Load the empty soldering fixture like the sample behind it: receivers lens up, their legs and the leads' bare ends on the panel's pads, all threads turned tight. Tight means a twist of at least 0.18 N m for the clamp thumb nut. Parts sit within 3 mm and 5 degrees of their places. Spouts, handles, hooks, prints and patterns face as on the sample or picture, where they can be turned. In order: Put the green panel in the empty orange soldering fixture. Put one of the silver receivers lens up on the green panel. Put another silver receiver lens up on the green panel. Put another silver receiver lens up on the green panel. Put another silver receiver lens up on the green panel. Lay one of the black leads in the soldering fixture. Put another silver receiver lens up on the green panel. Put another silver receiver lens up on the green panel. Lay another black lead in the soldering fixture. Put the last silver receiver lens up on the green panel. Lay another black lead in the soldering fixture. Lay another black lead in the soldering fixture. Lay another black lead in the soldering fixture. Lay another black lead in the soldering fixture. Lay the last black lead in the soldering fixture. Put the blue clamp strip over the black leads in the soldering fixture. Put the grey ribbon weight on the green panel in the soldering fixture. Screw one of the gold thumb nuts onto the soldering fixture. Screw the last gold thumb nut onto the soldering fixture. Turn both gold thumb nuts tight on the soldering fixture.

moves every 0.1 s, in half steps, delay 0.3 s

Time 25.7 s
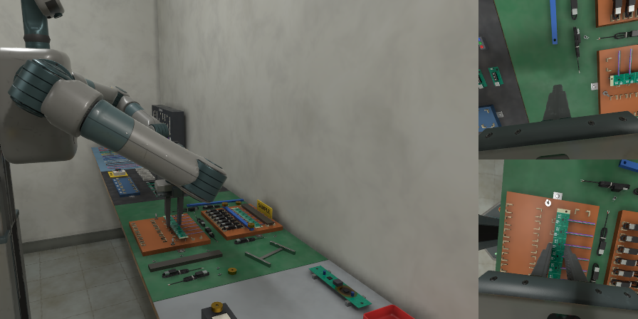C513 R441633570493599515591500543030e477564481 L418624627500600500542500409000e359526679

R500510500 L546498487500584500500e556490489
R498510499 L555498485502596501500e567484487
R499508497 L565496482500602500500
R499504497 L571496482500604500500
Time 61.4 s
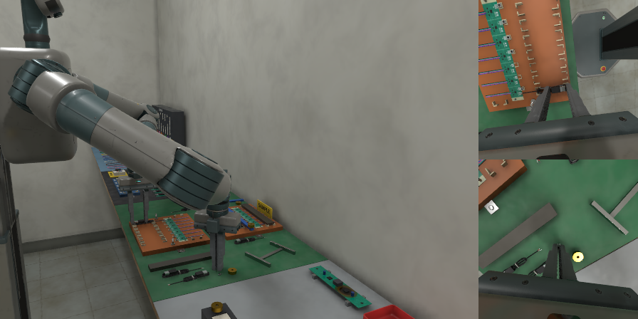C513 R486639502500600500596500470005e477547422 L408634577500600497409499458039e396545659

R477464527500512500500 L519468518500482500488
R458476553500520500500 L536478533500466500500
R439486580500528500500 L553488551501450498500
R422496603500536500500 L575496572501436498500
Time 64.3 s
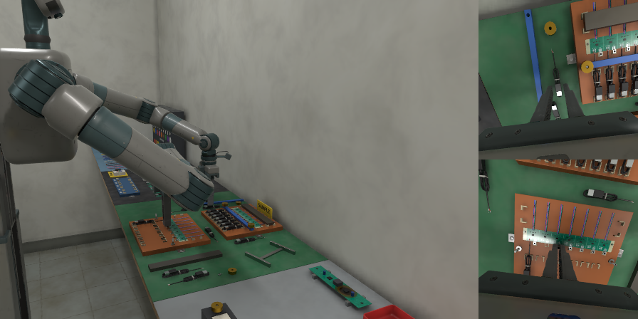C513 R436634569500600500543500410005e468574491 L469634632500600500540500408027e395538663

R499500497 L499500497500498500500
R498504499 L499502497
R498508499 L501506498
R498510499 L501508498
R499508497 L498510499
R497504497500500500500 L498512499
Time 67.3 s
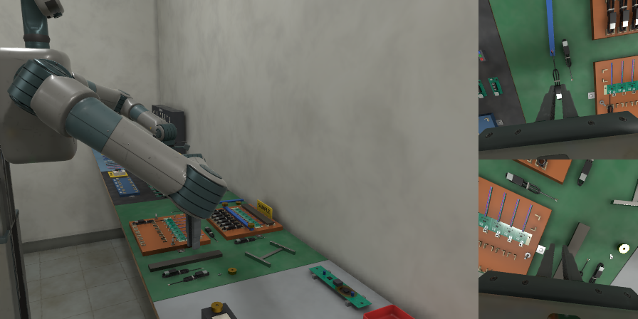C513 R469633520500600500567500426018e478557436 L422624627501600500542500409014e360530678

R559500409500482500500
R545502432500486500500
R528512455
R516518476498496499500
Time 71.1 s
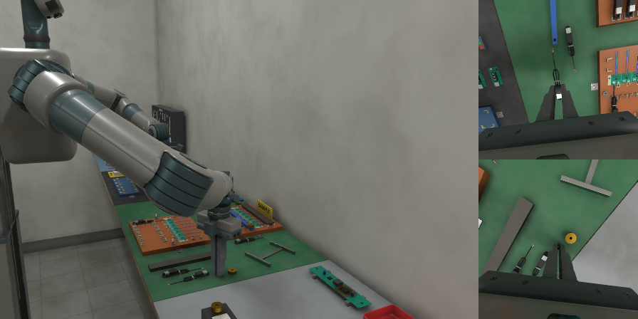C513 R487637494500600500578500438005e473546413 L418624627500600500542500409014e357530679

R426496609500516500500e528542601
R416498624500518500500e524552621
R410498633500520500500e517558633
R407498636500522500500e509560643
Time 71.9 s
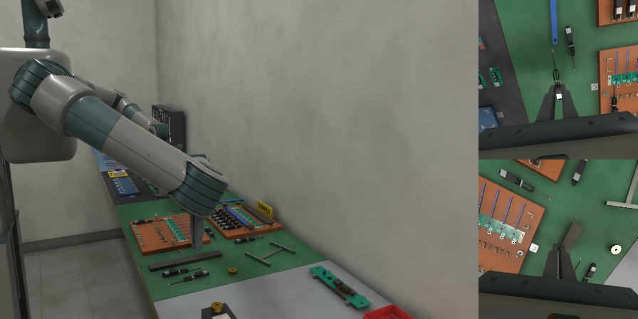C513 R464633528500600499565500424005e479561449 L418624627500600500542500409014e357529679

R409498632501520498500
R410498628503520499500
R419498615503520499500
R434498595502516501500
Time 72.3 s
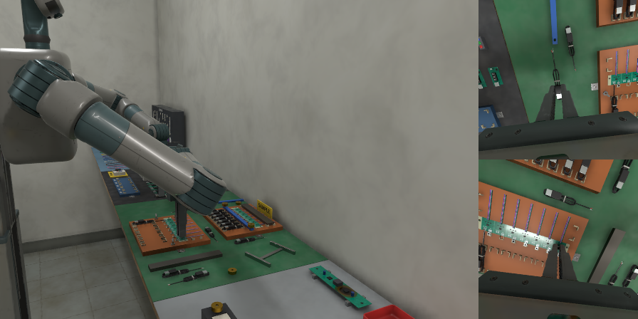C513 R450633550500600500556500417005e476567469 L418624627500600500542500409014e357530679

R453500566502512501500
R472502541
R487500518
hold
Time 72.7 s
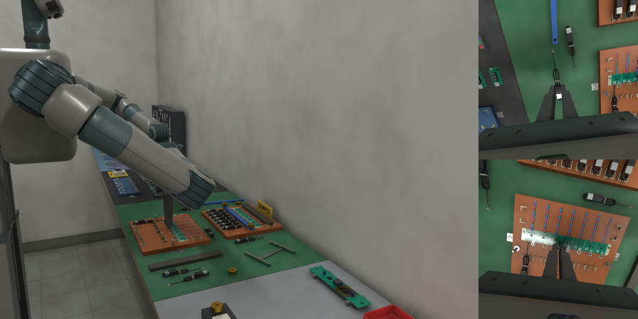C513 R436633571500600500545500411005e468573493 L418624627500600500542500409014e357530679

hold
R499498497500502500500
hold
hold
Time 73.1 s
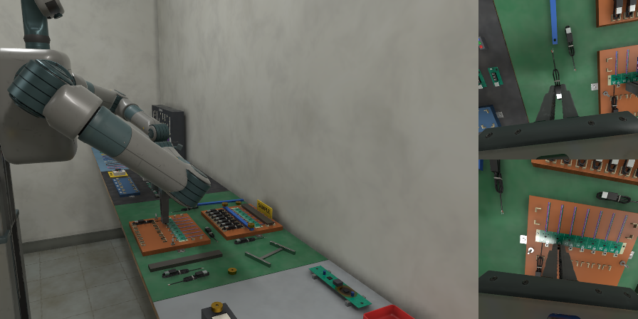C513 R432633576500600500543500410005e465574498 L418624627500600500542500409014e357530679

R499500497
R499502497
R500506496
R500510496499500497500
R500510496
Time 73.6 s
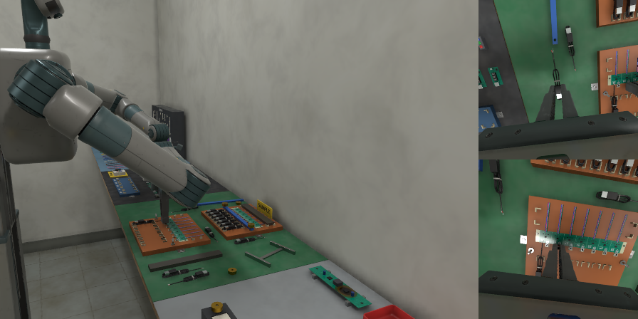C513 R432634576500600500542500409005e465574498 L418624627500600500542500409014e357530679

R499506497
hold
hold
hold
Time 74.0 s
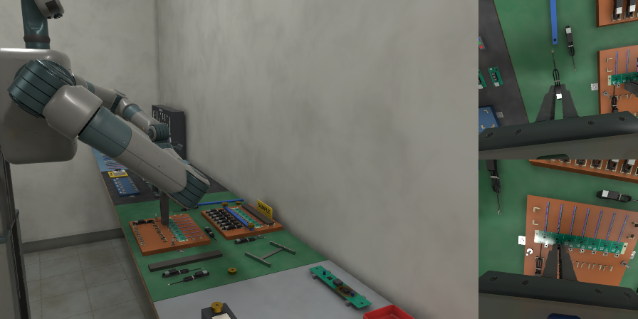C513 R432635576501600500542499409005e464575498 L418624627500600500542500409014e357530679

R497500497500500500510
R497500497500500500508
hold
hold
hold
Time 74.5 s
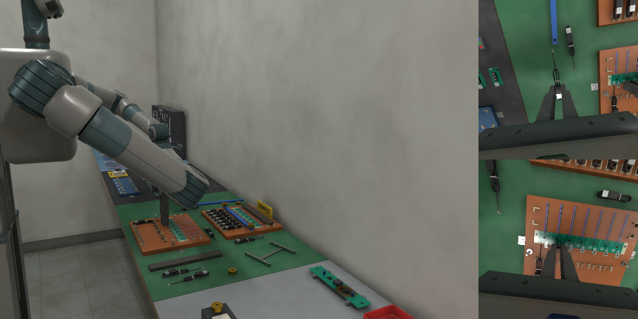C513 R432636576501600499542499409015e464575498 L418624627500600500542500409014e357530679

R500488496 L499498497
R503480493
R509480482
R516486470502502501500
R518494464501504503500
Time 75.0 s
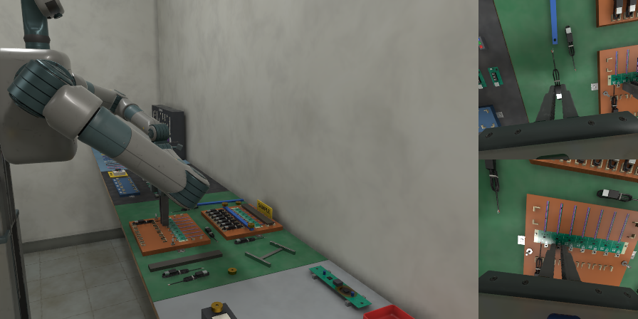C513 R432635576501600499542499409013e465574498 L418624627500600500542500409014e357530679

R515496467
R508498479
R502498490
hold
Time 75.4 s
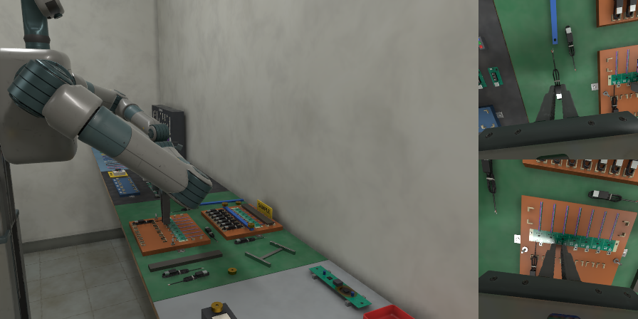C513 R434633572500600500541500409013e467574494 L418624627500600500542500409014e357530679

hold
hold
hold
hold
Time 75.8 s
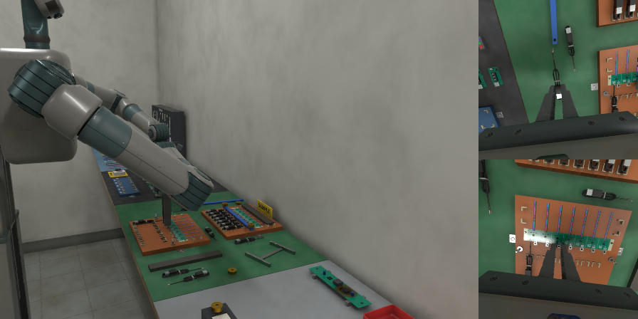C513 R435633570500600500541500409013e468574492 L418624627500600500542500409014e357530679

hold
R500498496
hold
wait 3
R501502498501498498500
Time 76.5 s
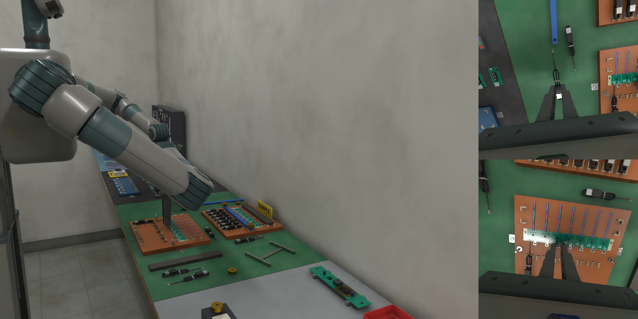C513 R436633569500600500541500409013e468574491 L418624627500600500542500409014e357530679

R501504498501496498500
R499508497501494498500
R499512497
R499512497
R499508497
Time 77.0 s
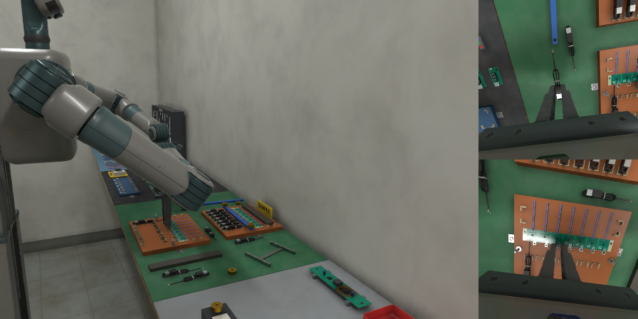C513 R436633569500600500542500409013e468574491 L418624627500600500542500409014e357530679

hold
hold
R499500497500500500487
hold
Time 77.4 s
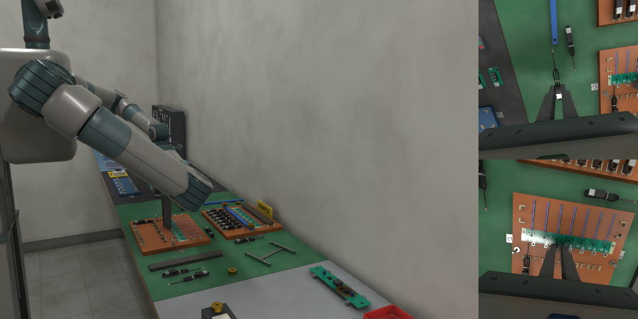C513 R436635569501600500543500410013e467574491 L418624627500600500542500409014e357530679

hold
R499500497
hold
hold
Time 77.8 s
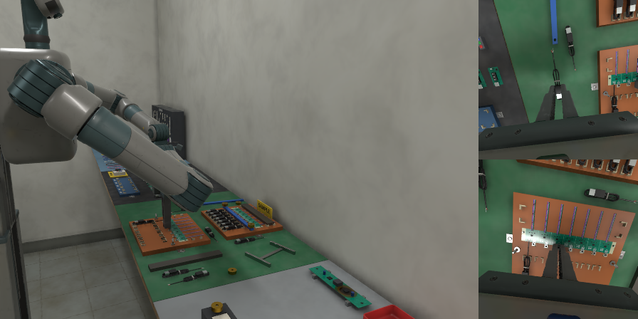C513 R436635569501600500543500410005e467574491 L418624627500600500542500409014e357530679

R499498497
R499492497
R499486497
R499486497
R499490497
hold
R499498497499502502500
hold
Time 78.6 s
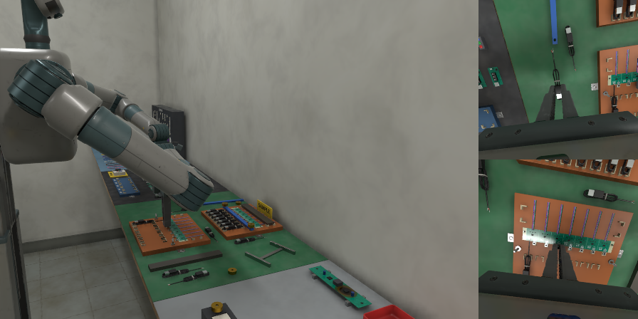C513 R436634569501600500543500410005e468574491 L418624627500600500542500409014e357530679

hold
R499498497
hold
hold
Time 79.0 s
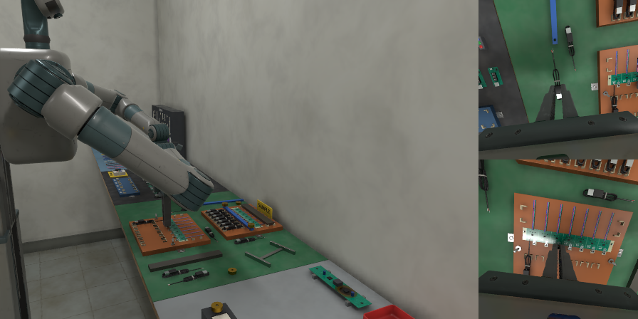C513 R436634569500600499543500410005e468574491 L418624627500600500542500409014e357530679

R499500497
R499502497503500499500
R498506499
R498508499
R499508497
R499506497
hold
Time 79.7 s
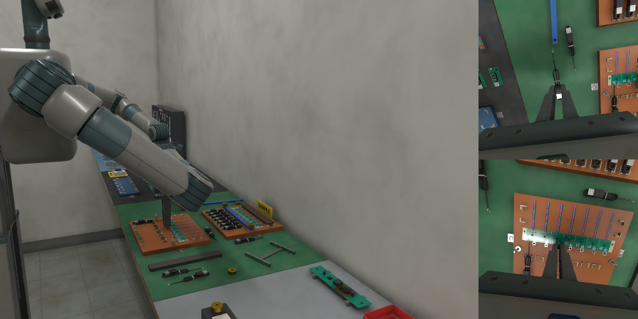C513 R435634569500600500543500409005e468574491 L418624627500600500542500409014e357530679

hold
hold
R497500497500500500510
R497500497500500500508
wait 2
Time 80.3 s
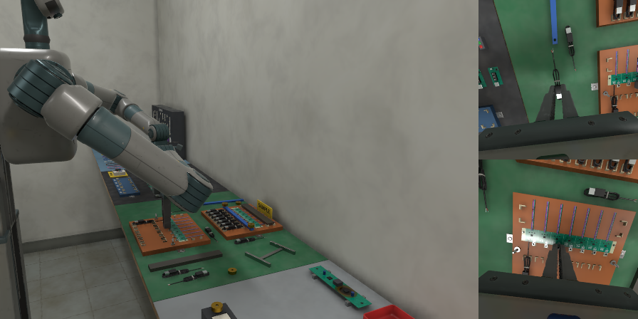C513 R436635569500600500543500409005e467575491 L418624627500600500542500409014e357530679

hold
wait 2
R501486498
R500472496 L500498496
R503458486 L499498487
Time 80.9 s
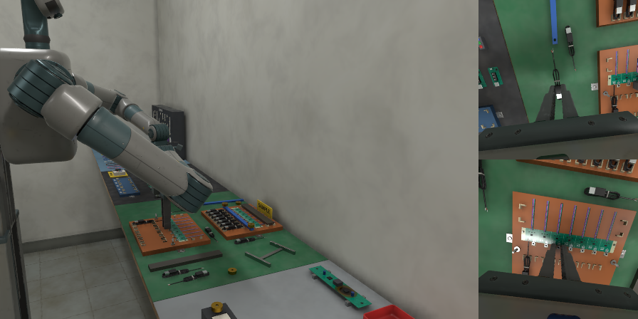C513 R435636569500600500543500409013e467575491 L418624627500600500542500409014e357530679

R506456468 L496498473
R515466437 L494498448
R521482405500500500514 L491498422e549520484
R529494374 L488498391e572532474
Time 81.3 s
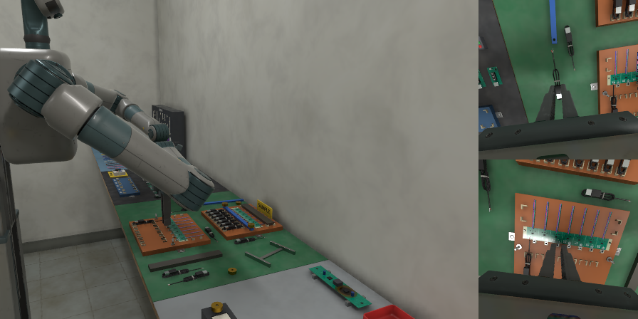C513 R436631568500600500543500410013e468574491 L418624626500600500542500409014e357530679

R533498354 L485498366e591544464
R537498343 L483498348e607558449
R538498341 L481498343e618566434
R538500341497498501500 L480498351e612568425
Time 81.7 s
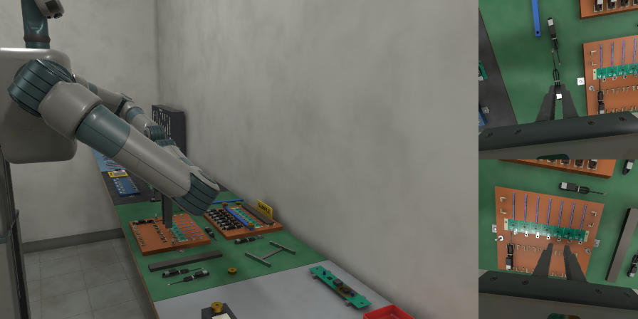C513 R440628551500600501543501409027e473572477 L417624612500600500542500409014e365533676

R536500340 L483500365e604564420
R534498344 L486504392e583556425
R533500354 L489512417e560546439
R527510380 L492524450
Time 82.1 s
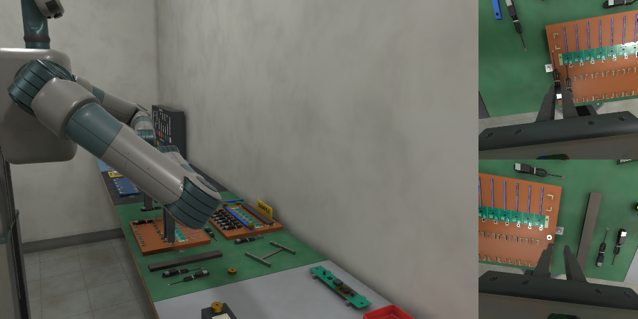C513 R447628523500600501543501410027e475567447 L414624585500600500542500409014e384544666

R521522407 L497530475
R511532444 L497524492
R505534470e487492473
R500524489
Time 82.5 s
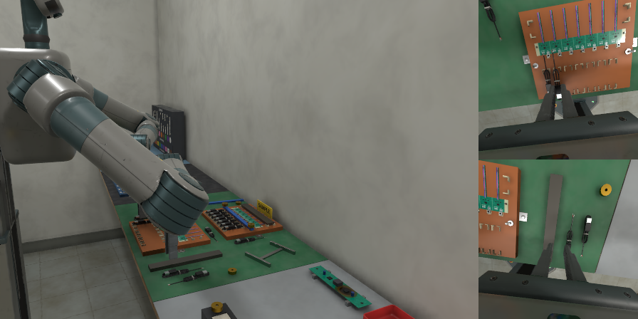C513 R453629498500600501543501410027e470557418 L412627571500600500542500409014e396554654

hold
hold
hold
hold
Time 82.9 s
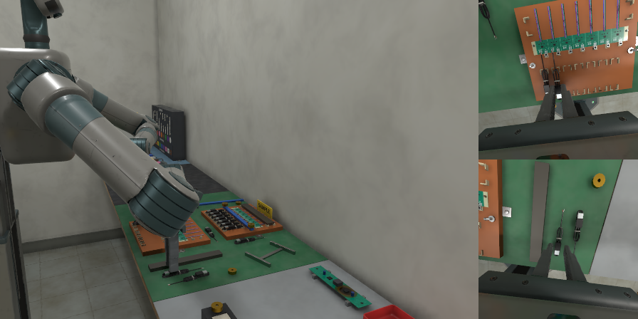C513 R454634493500600500543500410027e467555410 L412630570500600500542500409014e396556653

hold
R497498503
hold
R497498503
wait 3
